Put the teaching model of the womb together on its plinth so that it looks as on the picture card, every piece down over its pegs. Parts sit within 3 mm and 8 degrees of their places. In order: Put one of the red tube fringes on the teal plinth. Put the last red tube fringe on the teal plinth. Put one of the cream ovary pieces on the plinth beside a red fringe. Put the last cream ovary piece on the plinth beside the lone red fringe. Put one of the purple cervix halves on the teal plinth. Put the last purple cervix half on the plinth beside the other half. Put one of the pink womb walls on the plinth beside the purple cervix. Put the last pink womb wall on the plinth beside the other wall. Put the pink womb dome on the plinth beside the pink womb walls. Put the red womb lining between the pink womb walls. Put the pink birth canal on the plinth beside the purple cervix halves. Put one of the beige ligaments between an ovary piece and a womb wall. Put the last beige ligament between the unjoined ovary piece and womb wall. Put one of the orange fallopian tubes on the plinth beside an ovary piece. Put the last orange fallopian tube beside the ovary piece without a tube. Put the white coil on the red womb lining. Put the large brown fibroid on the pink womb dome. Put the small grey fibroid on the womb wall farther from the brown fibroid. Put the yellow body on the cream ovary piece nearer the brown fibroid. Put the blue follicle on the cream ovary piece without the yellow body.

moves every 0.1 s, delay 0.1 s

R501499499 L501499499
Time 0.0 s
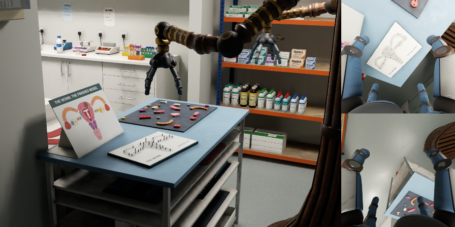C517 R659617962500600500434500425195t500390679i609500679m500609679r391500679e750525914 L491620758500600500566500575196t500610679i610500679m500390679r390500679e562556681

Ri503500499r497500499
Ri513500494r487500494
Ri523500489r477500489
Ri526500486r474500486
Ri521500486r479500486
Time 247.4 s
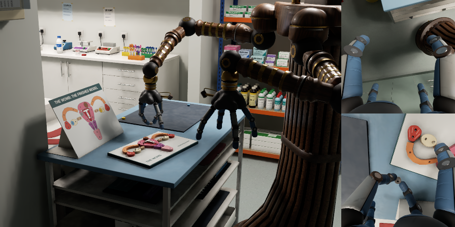C517 R474674784500600500412500452016t500482679i626500672m500517679r374500672e522556860 L555636631500600500484500599196t500610679i610500679m500390679r390500679e647587585

R495499441499502500500e480511450
R495500441499502500500e483512450
R494500441499502501500e485512447
R495502444500502501500
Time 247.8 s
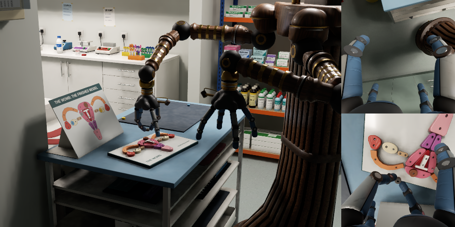C517 R471674757501600500410501456016t500482679i626500672m500517679r375500672e514560839 L555636631500600500484500599196t500610679i610500679m500390679r390500679e647587585

R496503447500502501500
R497505459499502501500e494514458
R498507475
R499506490
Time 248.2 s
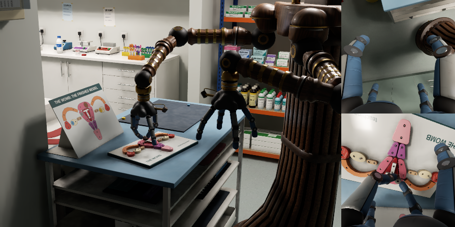C517 R468677736501600501409501459016t500482679i626500672m500517679r375500673e511565822 L555636630500600500484500599196t500610679i610500679m500390679r390500679e647587585

R500502498
hold
hold
hold
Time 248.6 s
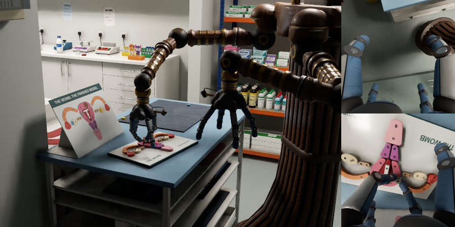C517 R468678735500600500409500459016t500482679i626500672m500517679r375500673e511566821 L555635631500600500484500599196t500610679i610500679m500390679r390500679e647587585

hold
hold
R501499503
hold
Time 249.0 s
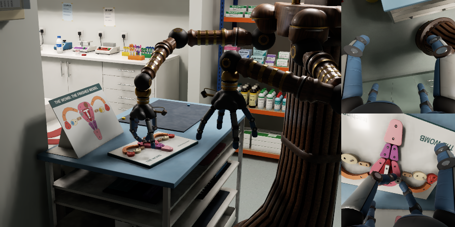C517 R468678734500600500409500458016t500482679i626500672m500517679r375500673e511566821 L556636631500600500484500599196t500610679i610500679m500390679r390500679e647587585

hold
hold
R501500501
R501501501
R501503501
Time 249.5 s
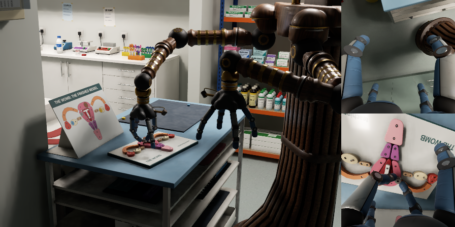C517 R468678735500600500409500458016t500482679i626500672m500517679r375500673e511566821 L555636631500600500484500599196t500610679i610500679m500390679r390500679e647587585

R501505501
R501506502
R501506501
R501504501
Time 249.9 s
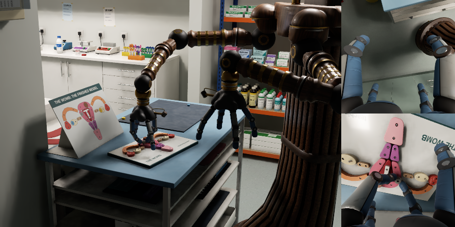C517 R468681735500600500409500459016t500482679i626500672m500517679r375500673e511568821 L555636631500600500484500599196t500610679i610500679m500390679r390500679e647587585

hold
hold
Rt500503499m500495497
Rt500501500m500498499
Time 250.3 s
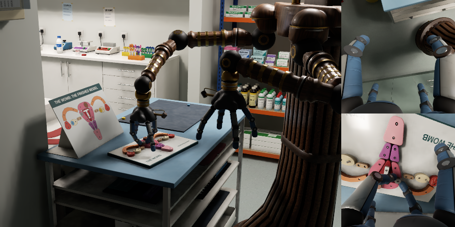C517 R468682735500600500409500459016t500482679i626500672m500517678r375500673e511569821 L556636631500600500484500599196t500610679i610500679m500390679r390500679e647587585

Rt500499500m500501500
Rt500498500m500501500
Rt500497500m500502500
Rt500497500m500502500
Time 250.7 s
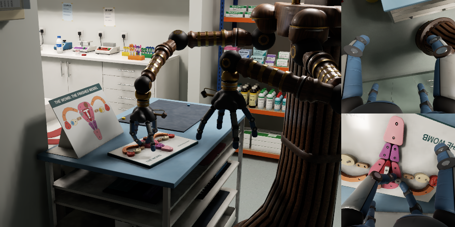C517 R468682735500600500409500458019t500481679i626500672m500519679r375500673e511569821 L555636631500600500484500599196t500610679i610500679m500390679r390500679e647587585

Rt500496500m500503500
Rt500496500
hold
hold
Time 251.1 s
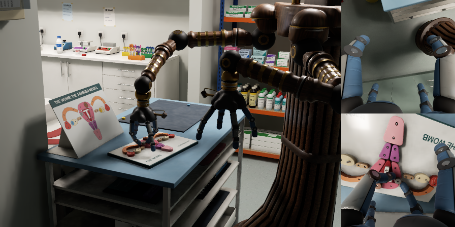C517 R468682735500600500409500458026t500476678i626500672m500522679r375500673e511569821 L555636631500600500484500599196t500610679i610500679m500390679r390500679e647587585

R501498501t500497500i505500497m500502500r495500497
R501492501i512500492r487500492
R500485503t500499500i514500490m500502500r485500489
R498480514500501500500t500501500i512500491r487500490e500486509
R497479527i509500493r491500493
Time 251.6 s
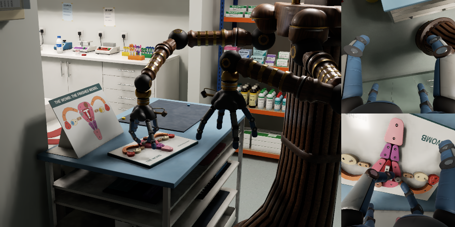C517 R468678736500600500409500459030t500474678i638500664m500524679r362500664e512564824 L555636631500600500484500599196t500610679i610500679m500390679r390500679e647587585

R495484543500501500500
R492490556i503500497r497500498e506491539
R492495562500502499500i502500499e509494543
R492498562e510496540
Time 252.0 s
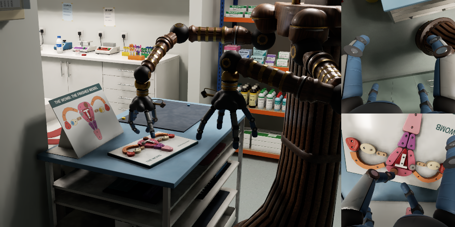C517 R465672756499600500408499460030t500475678i645500658m500524679r354500658e515559842 L556635631500600500484500599196t500610679i610500679m500390679r390500679e647587585

R492500561500502500500r499500499e512499540
R491499561r498500498e513500538
R489499561500501500500e514500535
R487500561500502499500e514501531
